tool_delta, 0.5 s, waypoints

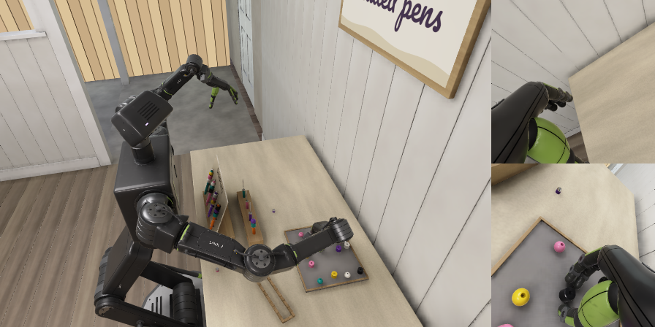R 231 1007 773, 0 100 0, -18 0 98, 29, tips 15 25 124, 23 69 125, 6 69 125, -10 40 66, -21 39 59. L -132 688 1325, 0 100 0, -95 0 -30, 96, tips 15 12 123, 21 -106 124, 4 -106 125, -13 -107 122, -28 -104 102. Base. Camera 1035, -3 62 79, 100 5 0

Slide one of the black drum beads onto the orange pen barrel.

R500501503500500500492t500504500i500496500m500496500r500500500l500500500 L500500500500500500500t500500500 B500500500
